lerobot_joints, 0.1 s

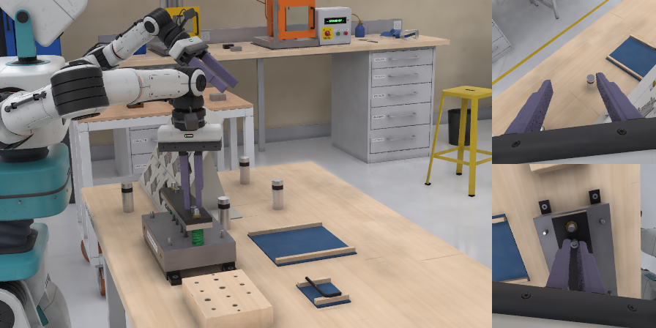R joints 122 56 -117 113 -74 84 -28, 416 -263 146, 0 0 -100, -99 17 0, 12. L joints 93 61 -65 114 81 -70 -153, 556 193 321, 67 -37 -64, -48 -88 0, 72. Torso joints 375. Base. Camera 307 -1744 636, 14 95 -27, 99 -16 -3
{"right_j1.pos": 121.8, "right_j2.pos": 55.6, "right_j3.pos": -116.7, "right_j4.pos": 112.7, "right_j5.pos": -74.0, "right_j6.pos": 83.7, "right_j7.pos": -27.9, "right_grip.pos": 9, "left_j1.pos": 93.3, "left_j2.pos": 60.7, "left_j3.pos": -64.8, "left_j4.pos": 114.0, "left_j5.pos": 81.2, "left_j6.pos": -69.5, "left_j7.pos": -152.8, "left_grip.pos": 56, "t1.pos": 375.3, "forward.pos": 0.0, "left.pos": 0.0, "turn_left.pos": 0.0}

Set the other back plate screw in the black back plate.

{"right_j1.pos": 123.4, "right_j2.pos": 55.1, "right_j3.pos": -119.0, "right_j4.pos": 112.2, "right_j5.pos": -73.2, "right_j6.pos": 82.7, "right_j7.pos": -1.9, "right_grip.pos": 0, "left_j1.pos": 93.3, "left_j2.pos": 60.7, "left_j3.pos": -64.9, "left_j4.pos": 114.0, "left_j5.pos": 81.1, "left_j6.pos": -69.5, "left_j7.pos": -152.8, "left_grip.pos": 56, "t1.pos": 375.7, "forward.pos": 0.0, "left.pos": 0.0, "turn_left.pos": 0.0}
